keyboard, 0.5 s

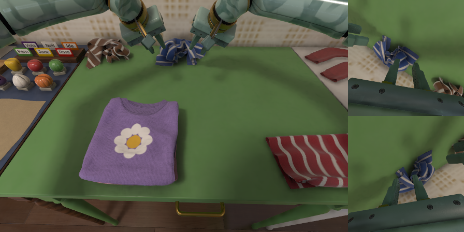R 78 260 507, -29 82 49, -93 -37 7, 31. L -55 257 508, 30 82 49, -92 38 -7, 30. Base. Head 0 50. Camera 1159, 0 77 64, 100 0 0

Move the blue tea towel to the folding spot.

R> d11 f2 w5 i1 q2 l2 z5 L> d6 f33 w31 i1 e4 j13
